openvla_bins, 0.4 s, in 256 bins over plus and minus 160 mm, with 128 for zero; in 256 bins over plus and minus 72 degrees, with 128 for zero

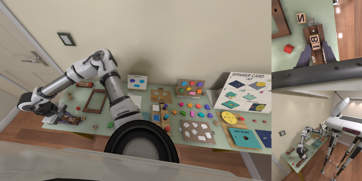R -421 180 570, 15 59 79, -10 81 -58, 33. Base. Head 7 54. Camera 604, 0 -58 -81

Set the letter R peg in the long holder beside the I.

137 104 112 129 127 127 65 128 128 128 128 128
